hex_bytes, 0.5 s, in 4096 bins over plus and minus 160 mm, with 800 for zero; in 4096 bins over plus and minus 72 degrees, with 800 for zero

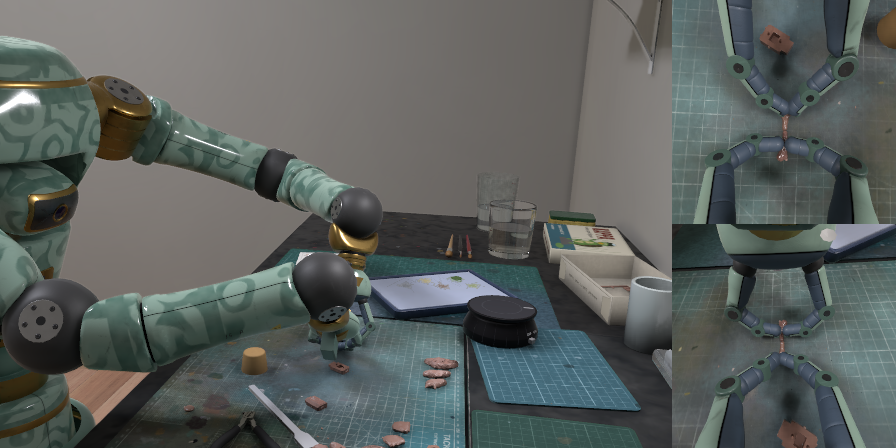R 13 330 715, 12 69 71, 99 0 -16, 0, tips 0 -7 95, 0 0 96. L 16 341 738, -9 90 -43, -98 0 20, 0, tips 0 6 84, 0 -5 84. Camera 1081, 1 24 97, 100 -2 0

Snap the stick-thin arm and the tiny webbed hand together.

804804803800800800FFA8008008008008008007FF800800800800800FFF800800800800800800
